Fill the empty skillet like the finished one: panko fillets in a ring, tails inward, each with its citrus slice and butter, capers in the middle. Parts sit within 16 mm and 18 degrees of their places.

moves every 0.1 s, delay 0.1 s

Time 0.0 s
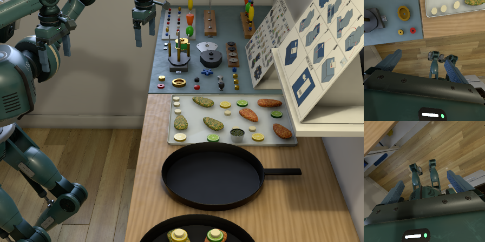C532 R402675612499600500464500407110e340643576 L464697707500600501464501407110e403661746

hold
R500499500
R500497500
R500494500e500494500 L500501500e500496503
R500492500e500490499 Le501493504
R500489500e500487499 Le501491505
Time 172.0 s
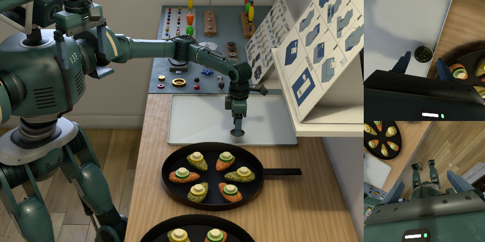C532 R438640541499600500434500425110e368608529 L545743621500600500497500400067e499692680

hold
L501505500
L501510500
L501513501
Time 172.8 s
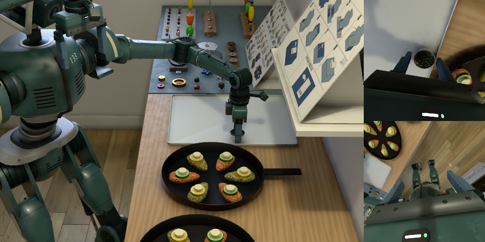C532 R438640541499600500434500425110e368607529 L546749621500600500497500400061e499694679

hold
hold
L500499500500500500497
hold
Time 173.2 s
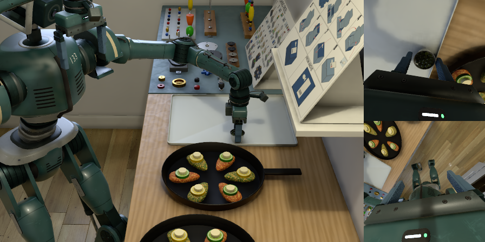C532 R438640541499600500434500425110e368607529 L546749621500600500497500400058e499694679

L500499500500500500497
L500500500
L500500500500500500497
hold
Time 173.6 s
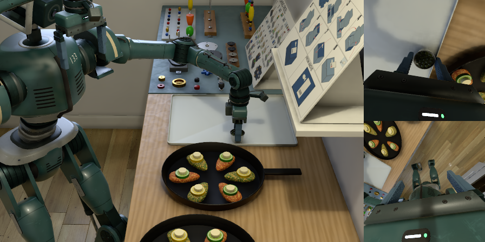C532 R438640541499600500434500425110e368608529 L546749621500600500497500400052e499694679

L500500500500500500497
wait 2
L500496500
L500491499
L498483496
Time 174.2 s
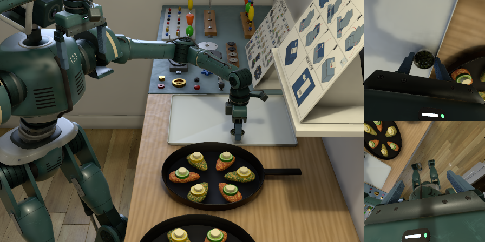C532 R438640541499600500434500425110e368608529 L546747621500600500497500400051e499694679

L496478492
L492475483
L488476474
L484482464
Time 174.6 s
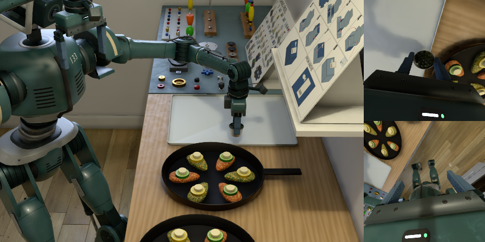C532 R438640541499600500434500425110e368608529 L543738614500600500497500400051e501693675

L482489458
L480495455
L479498454e507504468
L479500453
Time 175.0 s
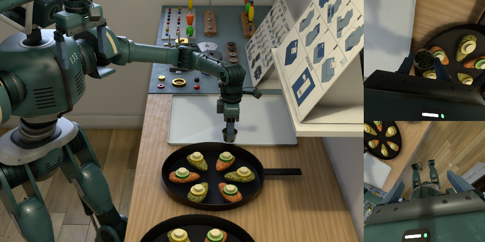C532 R438640541499600500434500425110e368607529 L535735595500600500497500400051e505695662

L480500454
L480503455
L480506456
L483511463
